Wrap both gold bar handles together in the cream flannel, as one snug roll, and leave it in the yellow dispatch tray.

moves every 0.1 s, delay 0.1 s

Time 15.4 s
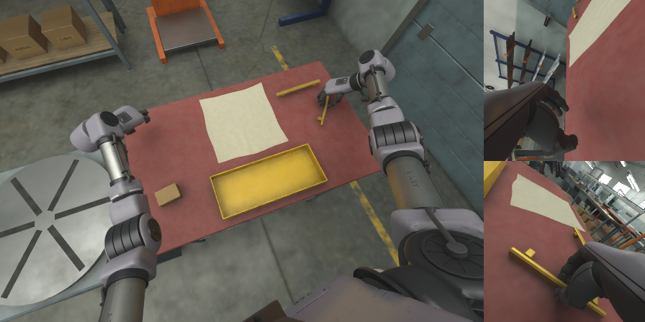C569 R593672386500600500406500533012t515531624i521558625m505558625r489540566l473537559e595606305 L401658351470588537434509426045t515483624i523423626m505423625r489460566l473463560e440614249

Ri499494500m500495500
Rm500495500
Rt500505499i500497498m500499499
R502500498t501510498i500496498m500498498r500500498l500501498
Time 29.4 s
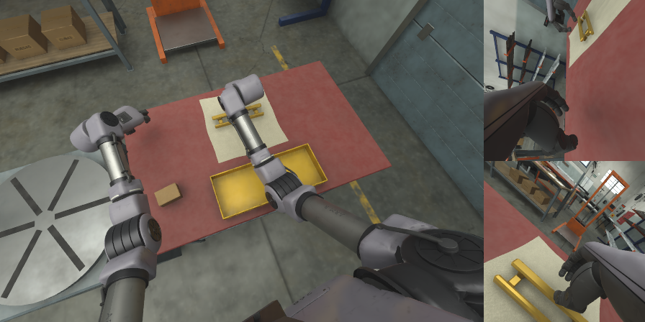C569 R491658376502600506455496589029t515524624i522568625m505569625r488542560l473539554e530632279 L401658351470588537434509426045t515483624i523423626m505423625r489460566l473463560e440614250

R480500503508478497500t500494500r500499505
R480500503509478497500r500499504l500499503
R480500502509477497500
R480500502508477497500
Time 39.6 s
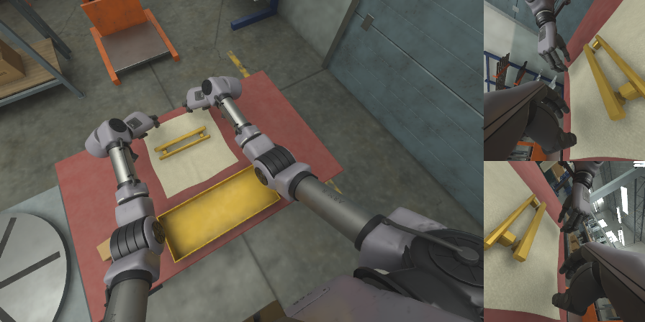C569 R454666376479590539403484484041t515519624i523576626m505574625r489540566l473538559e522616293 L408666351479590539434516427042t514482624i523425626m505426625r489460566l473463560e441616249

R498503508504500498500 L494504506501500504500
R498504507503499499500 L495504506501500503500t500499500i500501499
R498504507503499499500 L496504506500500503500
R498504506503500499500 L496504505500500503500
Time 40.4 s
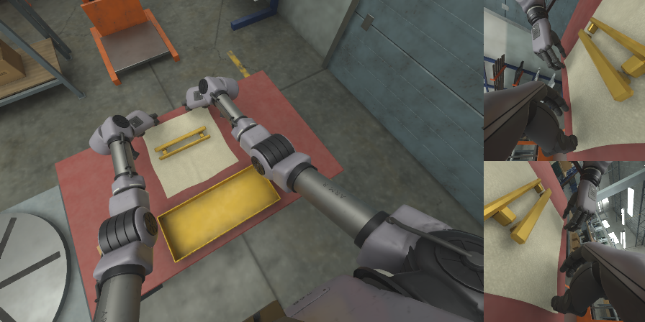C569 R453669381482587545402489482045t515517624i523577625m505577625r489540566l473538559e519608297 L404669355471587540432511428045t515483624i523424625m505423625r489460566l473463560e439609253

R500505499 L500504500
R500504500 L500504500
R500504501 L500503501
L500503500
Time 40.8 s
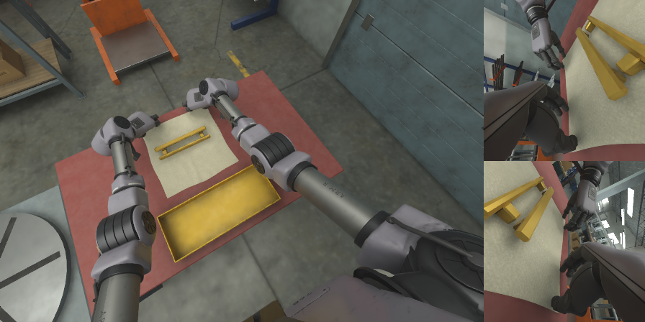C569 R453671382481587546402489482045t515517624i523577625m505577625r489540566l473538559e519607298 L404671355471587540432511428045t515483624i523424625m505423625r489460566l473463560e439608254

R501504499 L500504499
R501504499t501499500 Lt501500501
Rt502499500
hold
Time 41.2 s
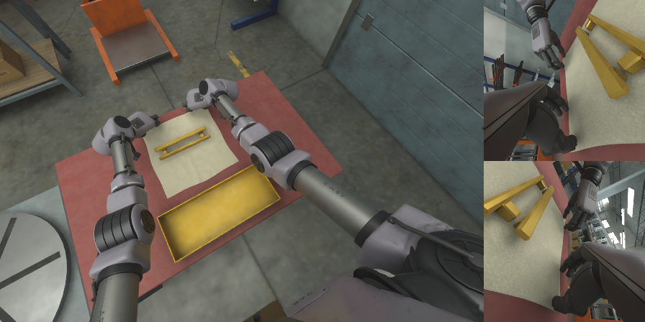C569 R452671382482587546402489482044t514518624i523577625m505577625r489540566l473538559e519606298 L404671356471587540432511427044t514483624i523424625m505423625r489460566l473463560e438607254

Lt502501501
L501504498501501499500t502500500
R500503498t501503501i500496500m500496500 L501504499500501499500t501496500i500503500m500504500
R499503498500500499500t501507501i499493500m500493500 L502503499499501500500t501493500i499507500m500507500
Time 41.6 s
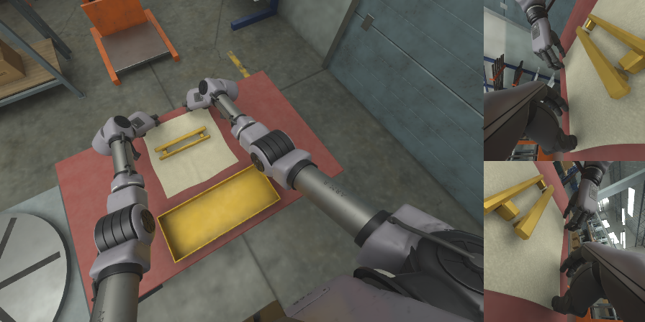C569 R452671382482587546402489482044t514517624i523577625m505577625r489540566l473538559e519606298 L404671356471587540432511428045t514483625i523424625m505423625r489460566l473463560e438607254

R499502498t501510500i499490500m500490500 L503503500t501490500i499510500m500510500
R499502497t502504500i500498500m500498500 Lt502496500i500501500m500501500
R498502497499499502500t502512498i500495499m500495499r500500498l500500498 L503502501501500499500t503488498i500503500m500504499r500500498l500500498
R498502498t503518495i499492498m500492497r500500497 L503502501501500498500t503481495i499507498m500508497r500500497l500500497
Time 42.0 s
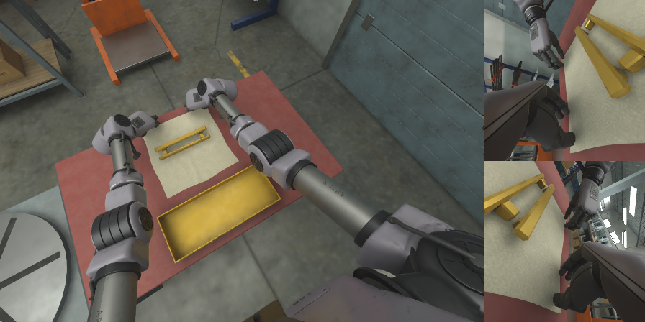C569 R452671382483587547402491482030t514523625i522569625m505568625r489540566l473538559e518605298 L404671356471587540431509428030t513477625i522432625m505431625r489460566l473463560e438605255

R499502499499500502500t503523493i499489497m500489496l500500497 L503502501502500498500t503477494i499511498m500511497
R498501499499500502500t502517495i499491498m500491497r500500497 L502501500502500498500i499509498r500500497l500500497
Rt500503500i500497500m500497500r500500497l500500498 Lt501494498m500504499r500500497
R500500500500500501500t499484506i501506503m500506504r500500503l500500503 Lt499516505i500495502m500495503r500500503l500500503
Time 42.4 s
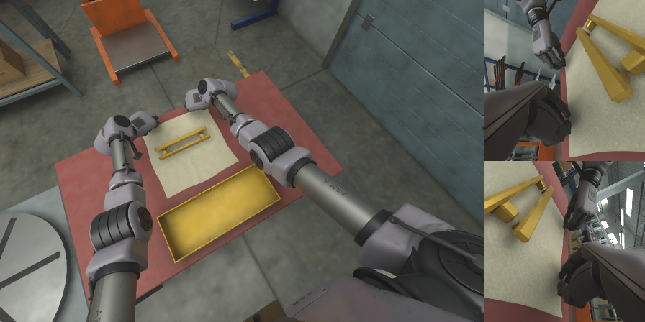C569 R451672381480587545402488482000t516544619i522559623m505559622r489540563l473538557e518603300 L405672357473587542432513428001t516456619i522440623m505440622r489460563l473463557e438605255

hold
Rm500506502
Rt500495501i500501500m500501500r500500502 Lt500506502m500499501r500500502
R501500499t500492501i500502500m500502500 L501500499t500508501i500496500m500496500
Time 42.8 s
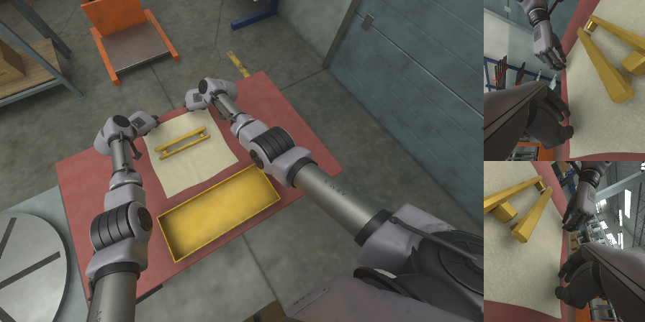C569 R451671381480587546403487482017t515533624i522565626m505564625r489540565l473538559e518604299 L405671357473587542432513428018t515468623i522435625m505435625r489460565l473463559e438605255

R501497499t500488501i501505500m500506500 L501498499t500512501i501493500m500493500
R501496499t500483501i501509500m500509500 L500497499t501517500i501491500m500490500
R501497500500500499500t500486500i501510500m500510500 L498497499499500501500t501517500i501491500m500491500
R502499501500500498500t500494500m500507500 L498498499t500508500
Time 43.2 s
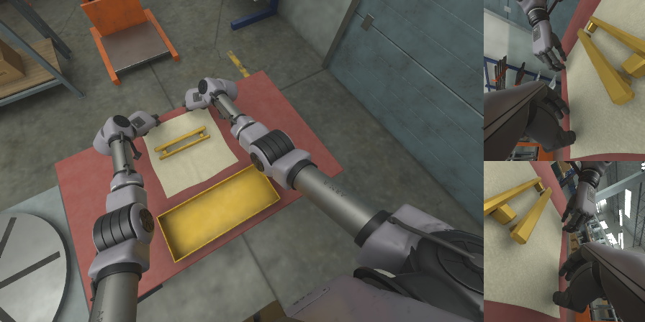C569 R451671381480587545403487482029t515524625i522568626m505568625r489540566l473538559e519606298 L406671357473587542432513428031t515476624i523430625m505431625r489460566l473463560e438606254

R503499501501500497500 L499499498498500502500t499500500
R503499501t500502500 L498500498t500496500
R502500500500500498500 L498500498498500501500t500496500
R502499501 L498499499499500501500
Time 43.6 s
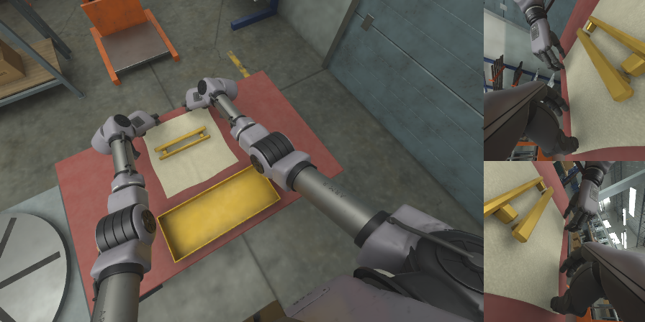C569 R452670381482587546402490482046t515515625i523576626m505577625r489540566l473538559e519607297 L405670356471587540431510428048t515486624i523423625m505423625r489460566l473463560e439607254

hold
R501502500 L501502499
R500505499 L501505499
R500506499 L500506499
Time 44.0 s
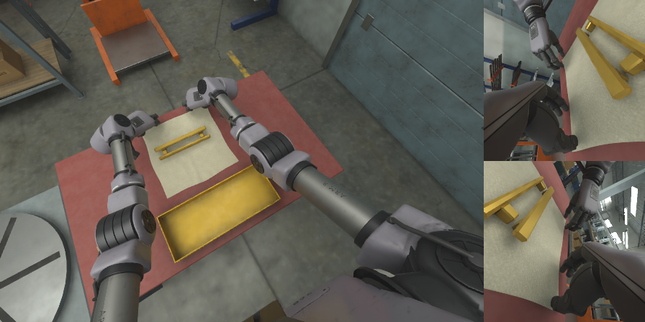C569 R453670382484587546402491482045t515517625i523576626m505577625r489540566l473538559e519606298 L404670355470587539431509428045t515483624i523423625m505423625r489460566l473463560e439607254

R501506498 L501506499
R501507497 L501507498
Rt501500500
R501506498500500500500t502500500
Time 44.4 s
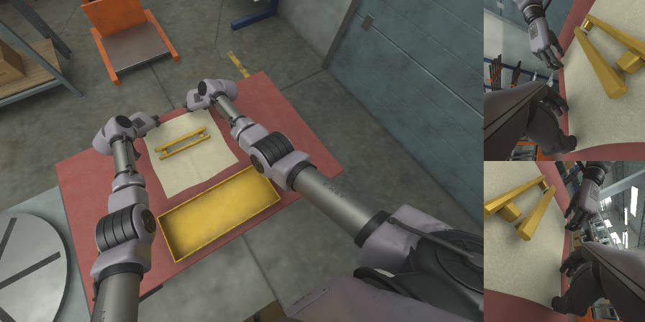C569 R453671381484587546402491482045t514517624i523576626m505577625r489540566l473538559e519607297 L404671355470587539431508428045t513483624i523423625m505423625r489460566l473463560e439607254

Rt503500500i500501500 Lt503500500
Ri500499500
R501505497499500501500t502504500i500496500m500496500 L502506497500500499500t503497500i500503500m500504500
R501506497499500502500t502508500i500495500m500493500 L503506498501500498500t502493500i499507500m500507500
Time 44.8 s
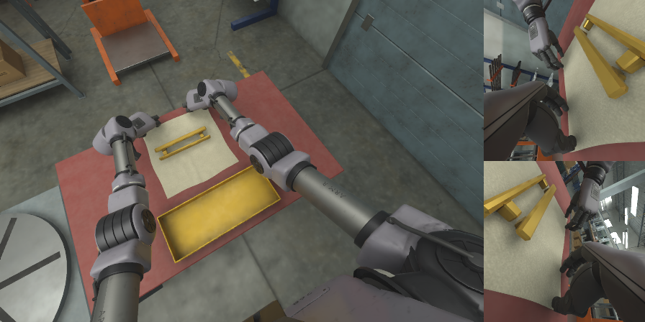C569 R453671382484587547402492482045t513517624i523576625m505577625r489540566l473538559e519607297 L404672355470587539431508428045t513483624i523423625m505423625r489460566l473463560e439607254

R500506497499500503500t502511500i500495500m500495500 L503506498502500497500t502490500i499510500m500505500
R499506496498500503500i500495500m500495500 L503506499i500504500m500505500
R499506496498499503500t503505500i500495500m500495500 L503506498502500497500t503496500i500505500m500505500
R499506496499499503500t503504500i500495500 L503506498502500497500t504496500
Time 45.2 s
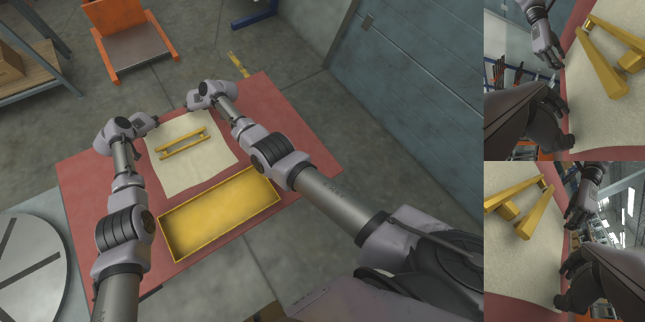C569 R452672382482587547402489482034t512522624i523571625m505571625r489540566l473538559e519607297 L405672356471587541432511428034t511478624i523430625m505429625r489460566l473463560e438607254

R500506496499500504500t504501500i500499500m500499500 L503506498502500497500i500503500
R500506496498500504500t504510499i500496499m500497499r500500498l500500499 L503507498502500497500
Rt505519496i499492498m500493497r500500497l500500497 Lt504496501
Rt506522495i499491498m500491497 L503507497t504499501
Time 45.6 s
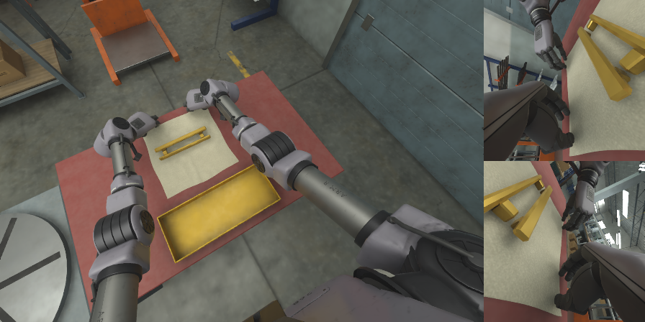C569 R451671382478586546403485482030t511522624i522567625m505567625r489540566l473538559e520607298 L405671356473586543432515428029t511477624i522433625m505434625r489460566l473463560e438607253

Rt505516496i499493498r500500497 Lt504492499i500504499m500504499r500500499l500500499
Rt501490503i501506501m500506502r500500502l500500502 Lt505485496i499508498m500507497r500500497l500500497
Rt499486505i501508503m500507503r500500503l500500503 Lt505485496m500507497
R503501497t499484504i501513503m500510503 L504503497t505491498i500503499m500502499l500500499
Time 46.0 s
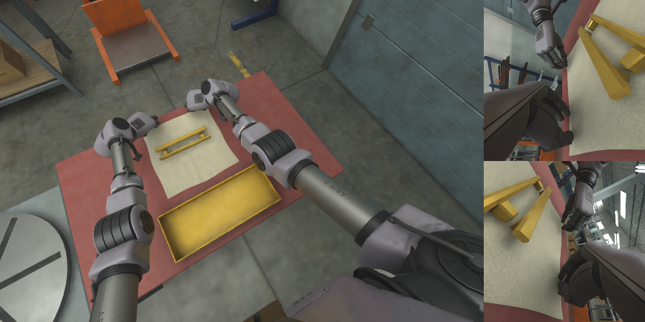C569 R451672381477586545403483482004t516541620i522560623m505559623r489540563l473538557e520606299 L405672356473586544432515428020t511472623i522437624m505437624r489460565l473463559e438608253

R503497496t500480503i501512501m500508501 L503497496t501507502i501493502m500493502r500500501l500500501
R504489495t500477501i501510499m500510500 L503488495500501499500t499519504i501485502m500485503r500500502l500500502
R503479496t501479500m500508500 L502477496t499520503i501484502m500484502r500500503l500500502
R505474492498500500500t500492500i500502500 L504474491498500498500
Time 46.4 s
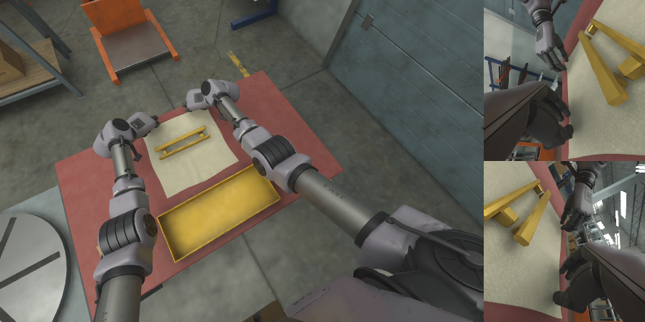C569 R452670380477586545403484482037t515521625i523575626m505572625r489540566l473538560e521611296 L406670355475586544432517429021t515470623i522433625m505434625r489460564l473463558e439611252

R511477484494500499500t500501500 L507477481496500496500
R520484472490499497500t500506500 L513484468492500494500m500499500
R527489463487499495500 L517489458489501491500
R531493458484499495500 L519493452487501489500
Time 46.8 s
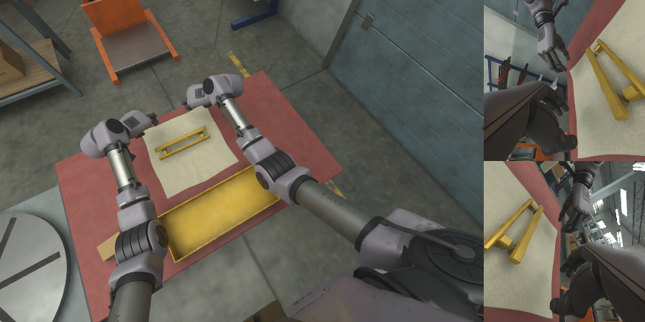C569 R456660373478590538403484483047t515514624i523577626m505576626r489540566l473538560e523620289 L409660347479590539433516428045t515483624i523423626m505423625r489460566l473463559e443621245

R531496457483498495500 L519496450487502489500
R532498457482498494500 L519498449486502488500
R532499457482499494500 L519499449486501488500
R532500457482499495500 L519500450486501488500
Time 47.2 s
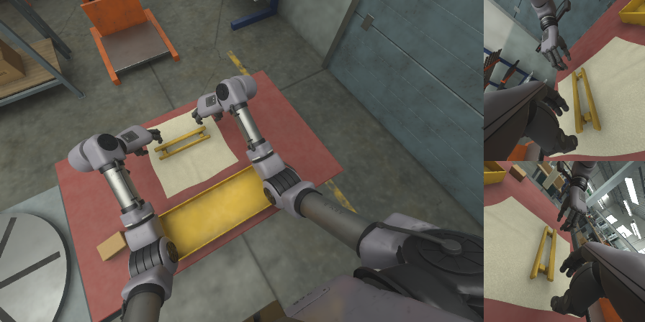C569 R470658354485598516402487484045t515516624i523577626m505577626r489540566l473538560e530630281 L418658326495597522433513427046t515484624i523423626m505423625r489460566l473463559e446631236

R532502455482498495500 L521502449485502488500
R531503457483498494500 L520503450486502488500
R529504459483498494500 L519504453487502488500
R524504466486499496500 L515504461489501490500
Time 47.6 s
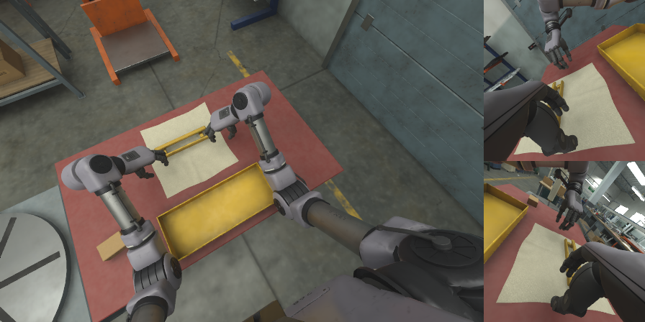C569 R482658337491599495402491486045t515516624i523577626m505577626r489540566l473538560e537637275 L426658307509600505434509425046t515484624i523423626m505423625r489460566l473463559e447638225

R518504476490499497500 L511503473491501493500
R510502487494499498500 L506502486495501496500
L501501495
hold
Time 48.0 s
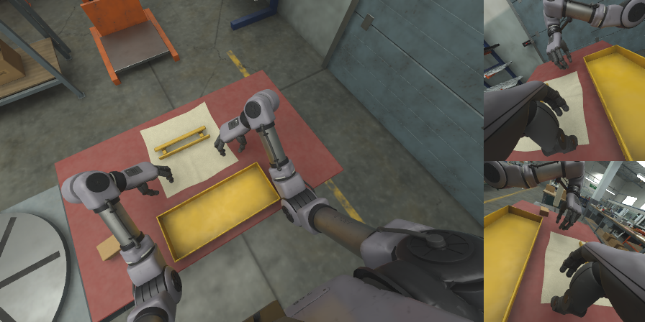C569 R491659324497598478401494486045t515516624i523577626m505577626r489540566l473538560e543641271 L432659291520597490434506425046t515484624i523423626m505423625r489460566l473463559e447641218

R500500500499500500500
R500500500
hold
R498504499 L502503501
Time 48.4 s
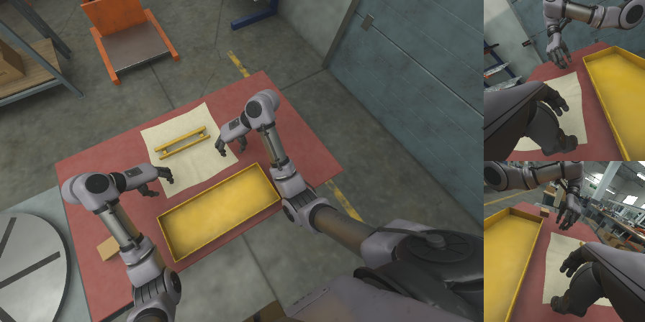C569 R491659323497597477401494485045t515516624i523577626m505577626r489540566l473538560e544641271 L432659291521597490434506425046t515484624i523423626m505423625r489460566l473463559e447641218

R495510497 L506509502
R492517494 L510517504
R490523492 L513522505
R490523492 L512523505
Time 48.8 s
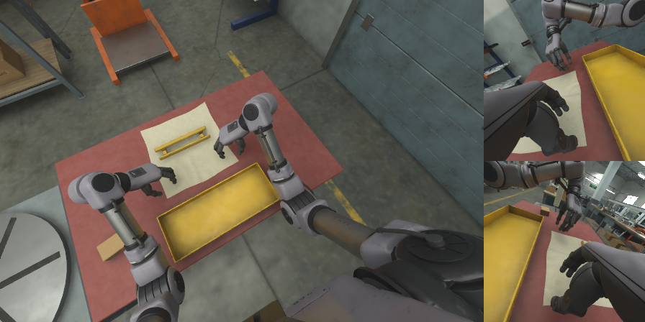C569 R490663322497597477401494485045t515516624i523577626m505577626r489540566l473538560e542641269 L434663292521597490434506425046t515484624i523423626m505423625r489460566l473463559e450642218

R494519495 L507520503
R497514498 L503514502500500500500
R499509500 L501508501
R499505500 L500505500
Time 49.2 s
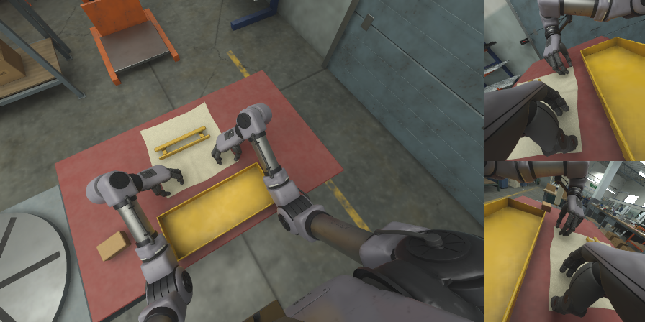C569 R487671320497597476401494485045t515516624i523577626m505577626r489540566l473538560e540642265 L437671293521597490434506425046t515484624i523423626m505423625r489460566l473463559e454642218

R500505499500500501500 Lt499499500
Rt497501501
Lt497498500
Rt496501501i500499500m500499500 Lt497499501i500502500
R501504498t497503500i500495500m500496500 L502503499t498496500i500505500m500504500
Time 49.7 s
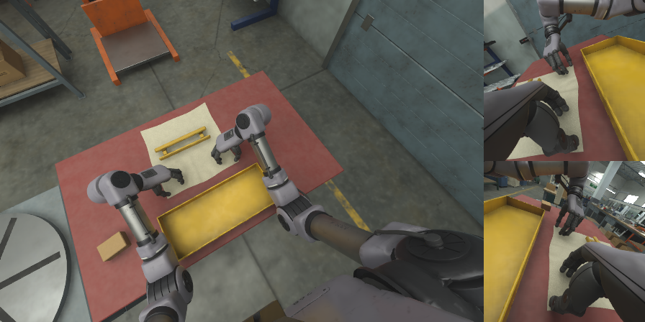C569 R486671320498597477401494486046t518516625i523577626m505576626r489540566l473538560e540642265 L437671293520597489434505425046t517484624i523423626m505423625r489460566l473463559e454642218

R500503498t497505500i499494500m500495500 L502502499t498495500i499506500m500505500
R499503498i499494500m500495500 L503502500i499506500m500505500
R498502498t498506500i499494500m500494500 L503502501i499506500m500505500
R497503498i499494500m500494500 Lt499495500i499507500m500505500
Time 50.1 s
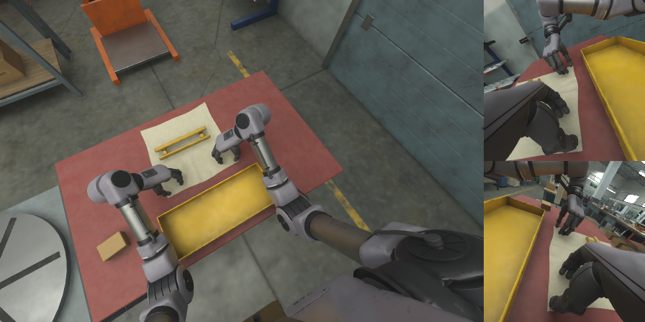C569 R486671320498597477401494486040t517516625i523570626m505571626r489540566l473538560e539642265 L438671294520597489434505425039t516483624i523430626m505428625r489460566l473463559e455642219

Rt499507500i499493500m500494500 L502502501t499495500i499507500m500505500
R498503498t499508499i499493499m500494499 L502502501t499495500i499507500m500505500
R498503498i499493500m500494500 L503502501t499494500i499507500m500505500
R497503498t499508499i499494500m500495500 L503502501t499494500i499507500m500505500
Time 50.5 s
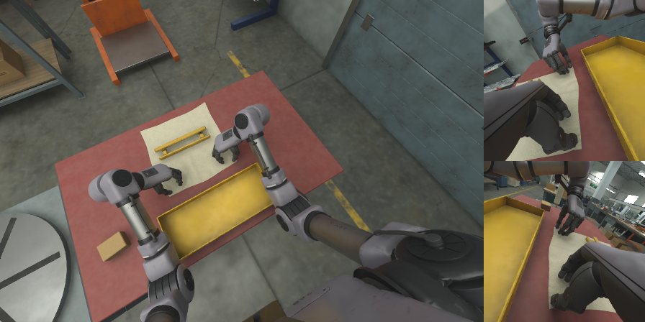C569 R485671320497597477401494486027t516520625i522562625m505564625r489540566l473538560e539642265 L438671294520597489434506425030t516481625i522438626m505434625r489460566l473463559e455642219

R497502498t499506500i500495500m500495500 L503502501t500493500i499507500m500505500
R498502498t499505500i499493500m500495500 L503502501t500493500i499507499m500505500
R499502498t499505500i499494500m500495500 L502502501t500493500i499508499m500505500
R499502499t499507500i499494500m500495500 L502502501t499493500i499507499m500505500
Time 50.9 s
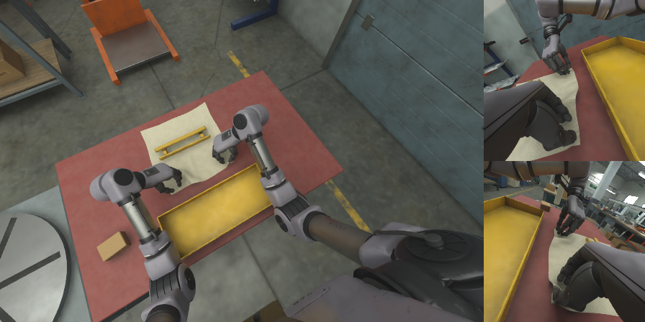C569 R484671320497597477401494485015t516526625i521555626m505557625r489540566l473538560e538642265 L439671295520597489434506425016t516475625i521447626m505440625r489460566l473463559e456642220

R498502499i499493499m500495500 L502502501t499493500i500506499m500505500
R498502499t500506500m500495500 L502502501t499493499m500505500
R499502499t500506500m500495500 L502502500t500493499m500505500
R500502499t500506500m500495501 L501502500t500493500m500505500
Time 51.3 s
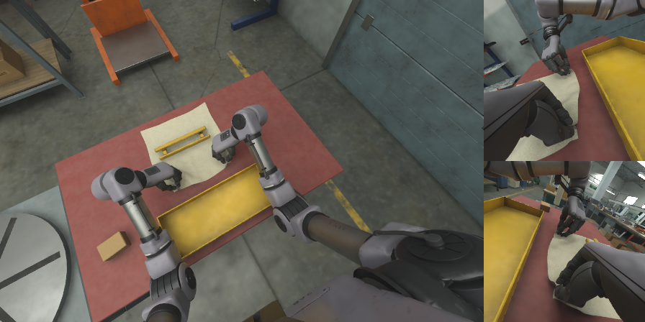C569 R483671320497597477401493485002t515533625i520548625m505552625r489540566l473538560e537642264 L440671296521597490434507426003t515467625i520453625m505446625r489460566l473463559e456642220

Rt500507499m500495500 L501502499t500494500m500505500
R502501499500501500500t500508499 L500501498500499499500t500493499m500505500
R503499499500502501500t500508499 L499498498501498499500t500491499m500504500
R503495500500504503500t501508498m500497498 L498494498503497499500
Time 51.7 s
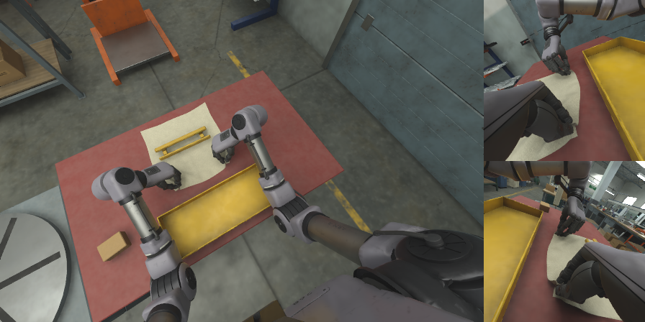C569 R483671320496597477401493486000t514536625i521550625m505548626r489540566l473538560e537642264 L440671296522597491434507425000t515464625i521451625m505451625r489460566l473463559e457642220

R502490502501505505500t502516494i499492497m500492496r500500498l500500498 L497490499505495499500t501491498i500504499m500502499r500500499
R502489503502505505500t502520493i499490496m500490495r500500497 L497490499505495498500t502483494i499509497m500508496r500500497l500500498
R502492502501504504500t502514496i499493498m500493497l500500497 L498492499504496498500t503475489i499514494m500512493
R501496500r500500497 L499495500t503474489i499514494r500500497l500500497
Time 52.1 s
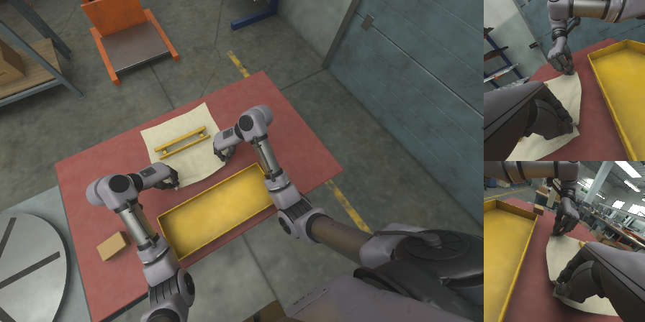C569 R483667320488597480401487492000t514537625i521550625m505548626r489540564l473538558e540643263 L439667296524597498439513422000t514462626i521450625m505452626r489460565l473463558e455643217

R500498500500501501500r500500497l500500498 L500498500r500500497
Ri499493497l500500498 Lr500500497l500500498
Rr500500497l500500498 Lr500500497l500500498
Rt502515495l500500498 Lr500500497l500500498
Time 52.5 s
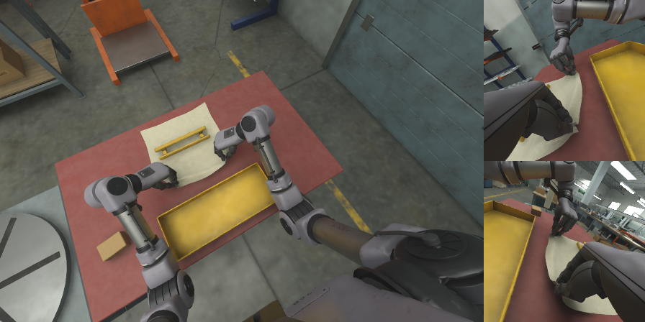C569 R483666320487597480401485494000t514536626i521549625m505548626r489540561l473538555e542644263 L439666296524597499440515421000t514462625i521450625m505453625r489460561l473463556e455644216

Rr500501497l500501498 Ll500500498
Rl500501498 Lr500499497l500499498
Rr500501498l500501498 Ll500499498
Rr500501498l500501498 Ll500499498
R501500500 Lr500499499
R502498499500501501500r500501499l500501499 L500497498501498500500r500498499l500499499
R503494496501502503500r500501500 L501494495503497499500
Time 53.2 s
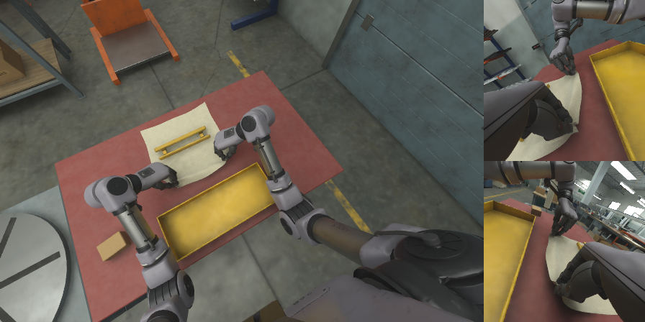C569 R484666320487597480401485494000t514536625i521548625m505547626r488542556l472539551e542644263 L439666296524597499440514421000t514462625i521450625m505453625r488459557l473461552e455644216

R506490493501504505500r500501500 L503491491505496498500l500499499
R508488490501506506500 L504488488506494498500l500499499
R510487488502507507500 L505487485507493498500
R511488486502507507500 L506488483507493498500
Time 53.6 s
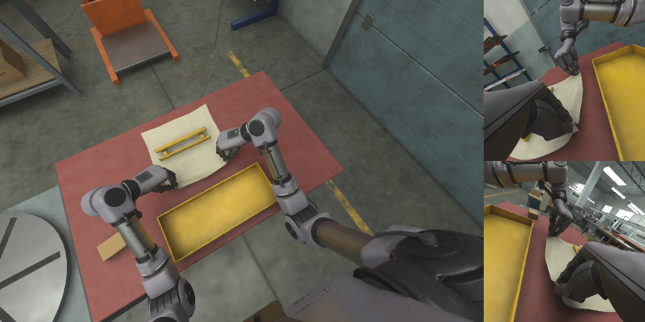C569 R485663318480596482402479499000t514536625i521548625m505547626r488543556l472540551e547646259 L440663293526596507445521419000t514462625i521450625m505453625r488457556l472460551e456646209

R511490483502507508500t502516495i499493498 L508490481507493498500
R512492481502507507500t502519494i499492497m500493496 L510492480507493497500
R512495480501505505500t502516495i499493497m500494496 L511495479505495498500
R512497479501503504500t502515495i499493497 L510497479503497499500
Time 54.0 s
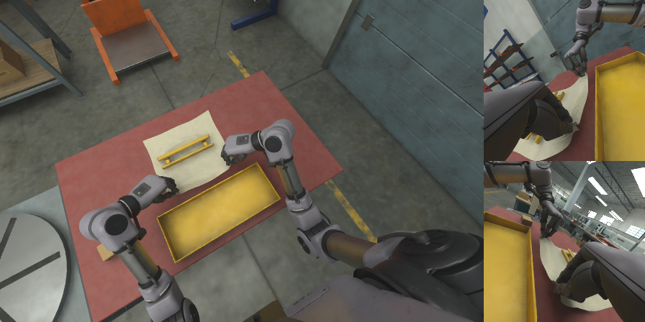C569 R490658312468594488405469508000t514537625i521549625m505548626r488543556l472540551e556649248 L443658286527594520455531416000t514462625i521450625m505453625r488457556l472460550e459649196

R511499480500502502500 L510498480502498499500
R511500480m500494497 L511500480
R510500480 L511500480
R510500482 L510500482
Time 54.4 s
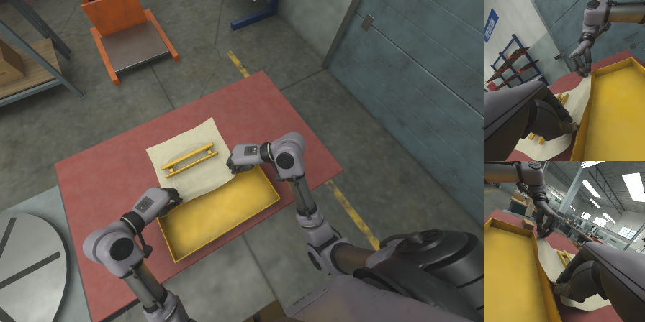C569 R494657303464593490407465512000t514536625i521548625m505548626r488543556l472540551e562650238 L447657277528593524458534416000t514462625i521450625m505453625r488457556l472460550e464650185

R508500487 L507500487
R505500492 L505500492
R502500496 L502500496
hold
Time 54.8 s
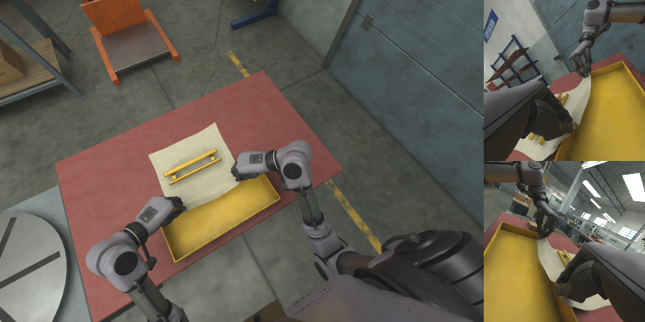C569 R497657297464593490407465512000t514536625i520548625m505548626r488543556l472540551e565650233 L451657271528593524458534416000t514462625i521450625m505453625r488457556l472460550e467650179

hold
hold
R500503501t502514496i500495498m500495497 L500503501t503475490i499513494m500509494
R500506502t501505498i500504501m500504499r500499502l500499502 L499506501t502487495i500503499m500499498r500501503l500501503
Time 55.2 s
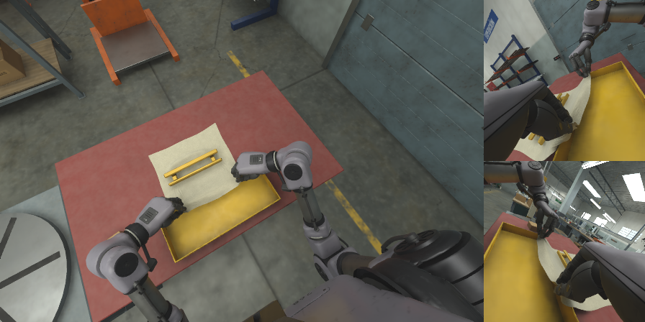C569 R498657297464593490407465511000t514536625i520548625m505548626r488543556l472540551e565650232 L451657271528593524458534416000t514462625i521450625m505453625r488457556l472460550e467650178

R500507502t501490499i502518502m500521501r500497506l500499504 L498506501t501507499i501487502m500482501r500501505l501502506
R501505501t501481499i502527501m500528500r500499507l501498508 L498504500t501520500i502477501m500473501r500502509l500501506
R502500500t501479500r500500507 L498500498t500525500i502477500m500475501r500502507l500501505
R503496500t500487500m500513499r500499505 L499497497t500518500i501485499m500484499r500501505l500501504
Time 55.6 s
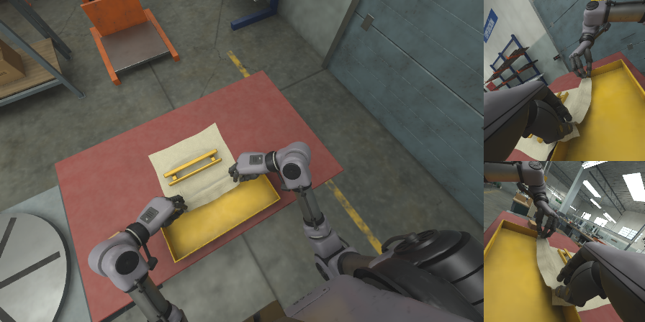C569 R498659297464593490407466511009t515534625i521556627m505558626r488541559l473539554e566650232 L450659271528593524458534416003t515462624i521445627m505444625r488458559l473462554e467650178

R504494501i501506499 L497494497t500507499i501492498m500494499
R505493503 L495493498r500500501
R506490507500499499500 L491490500499501500500
R504489513 L487489503499502501500i500499500
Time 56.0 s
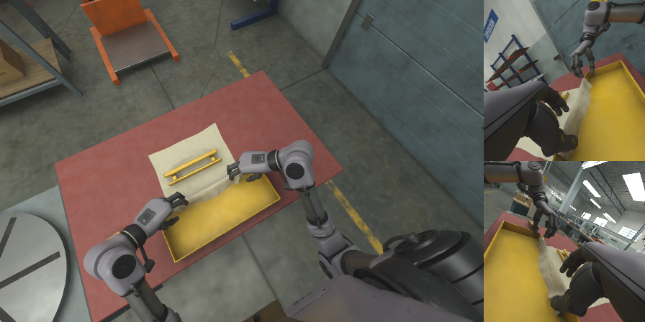C569 R499657298464593490407466511045t515517625i523576625m505577626r489540566l473538559e569650234 L449657270528593524458534416045t515483624i523424625m505423625r489460566l473463559e463650176

R496492524500497497500 L481492515498503501500
R487497532499496496500 L478498527496504501500
R480501540499495495500 L475501537495505502500
R478503543499494494500 L475503541494505503500
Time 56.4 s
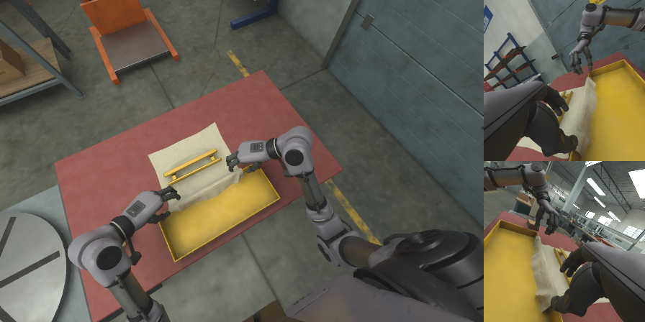C569 R499654304468594488405469509045t515517625i523577625m505577625r489540566l473538559e568649247 L443654274528594521455532416046t515484624i523423625m505423625r489460566l473463559e452649184

R477504542499494493500 L476504541494506503500
R476504542499494494500 L476504541494506502500
R475505542499494494500 L475504542494506502500
R476504543499494493500 L475504543494506503500
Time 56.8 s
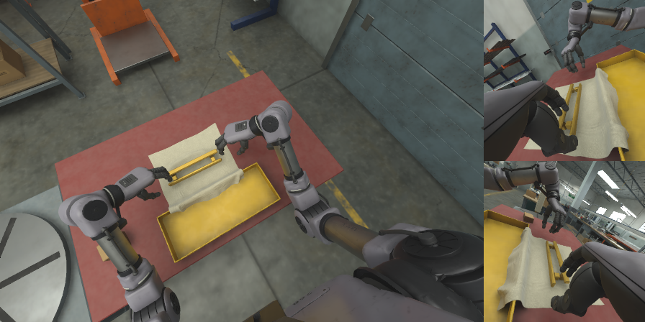C569 R490656322477596484403477501045t515517625i523577625m505577626r489540566l473538559e552644266 L433656290526596510447523418046t515484624i523423625m505423625r489460566l473463559e445645208

R476504543499494493500 L476505542494506503500
R476504542499495494500 L476505540494505503500
R477505540500495494500 L477505539495505503500
R479505538500495494500 L478504538495505503500
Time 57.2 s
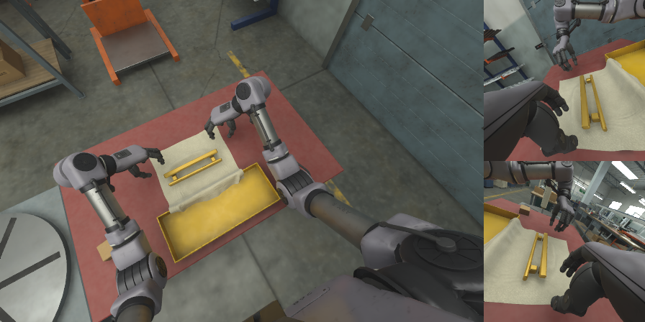C569 R479658342489597479401487492045t515517625i523577625m505577625r489540566l473538559e537631284 L421658309523597497439513422046t515484624i523423625m505423625r489460566l473463559e438632230

R484503528500496496500 L483503528496503502500
R490503518500498498500 L490503517498502502500
R496503508 L496503507
R499502502501500499500
